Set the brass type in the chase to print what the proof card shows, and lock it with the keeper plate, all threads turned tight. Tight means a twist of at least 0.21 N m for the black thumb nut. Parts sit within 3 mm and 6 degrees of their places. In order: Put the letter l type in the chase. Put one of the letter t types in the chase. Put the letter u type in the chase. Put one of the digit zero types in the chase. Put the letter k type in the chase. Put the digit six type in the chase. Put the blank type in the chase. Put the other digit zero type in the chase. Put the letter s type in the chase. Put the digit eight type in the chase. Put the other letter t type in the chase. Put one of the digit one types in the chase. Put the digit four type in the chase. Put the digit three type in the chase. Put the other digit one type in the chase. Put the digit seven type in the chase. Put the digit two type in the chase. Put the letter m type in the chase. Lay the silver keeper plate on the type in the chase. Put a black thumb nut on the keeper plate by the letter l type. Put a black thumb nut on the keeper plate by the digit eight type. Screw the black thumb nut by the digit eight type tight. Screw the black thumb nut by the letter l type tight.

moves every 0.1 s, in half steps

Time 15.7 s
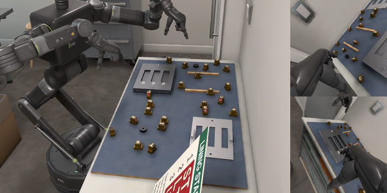C533 R455664562500600500594500534072t515488623i516605624m506544575r490540566l479539560e369625509 L531659626500600500413500550072t515512623i516395624m506456575r490460567l479461560e501663696

Rt500511501i499489501 L498506499502530496500t500489501i499511501e498490529
Rt500512501i500489501 L499514497505552496500t500488501i500511501
Rt500513500i500488500 L499520497506572494500t500487500i500512500
Rt500513500i500487500 L498522495504584493500t500487500i500513500
Rt500513500i500487500 L498524495505590491500t500487500i500513500
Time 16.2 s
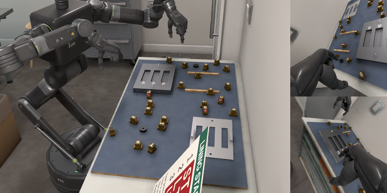C533 R455664562500600500594500534046t515505624i515588625m506544575r490540566l479539560e369625509 L531663625506600503450500586046t515495624i515412625m506456575r490460567l479461560e499663702

Rt500514500i500487500 L497526496503590490500t500486500i500513500
R499498502500498500500t500512500i500488500 L497524496501590489500t500488500i500512500
R504498509500488500500t500510500i500488500 L499524497500592488500t500490500i500511500
R511498517500474500500t500508500i500495500 L499526497497592489500t500493500i500505500
R523498529500454500500t500501500i500495500 L499526497495592488500t500499500i500504500
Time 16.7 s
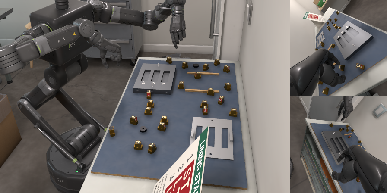C533 R456663564500600500590500543020t515522624i515570625m506544574r490540566l479539560e371625509 L531670624515599495531500595020t515478624i515429625m506456574r490460567l479461560e499665700

R531504540500436500500t500503500 L501526498494590490500t500498500
R534530546502428501500t500501500i500498500e578520508 L501524498493588492500t500498499i500505499m500500499r500499499e510476465
R532558545503430499500t500506499i500494499m500500498r500500498l500500499e578532511 L501522498493582492500t500499500i500501500m500500499e513456475
R525562534501446498500t500501500i500499500m500500499r500499500l500501500 L501514498494562494500t500497500i500503500e511456483
R514552524501464498500t500504499i500495499r500500499l500500499 L500508500495542497500t500494499i500506499m500500498r500500498l500499498e509470484
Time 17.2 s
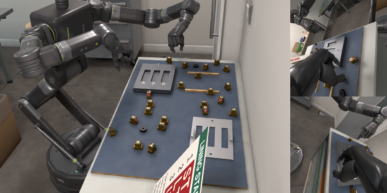C533 R465673574499600500552500585013t515526624i515566625m506544573r490540565l479539559e389631511 L532677622512597478587500550017t515476624i515432625m506457574r490460566l479461560e502659693

R505528512501482498500t500499500i500502500m500500501r500500501l500500501 L497502501496522498500t500499500i500499500m500500501r501500500l501500500e506484489
R500508504 Lt500501500r500500501
L497498501t500503501r500500501l500500501
hold
hold
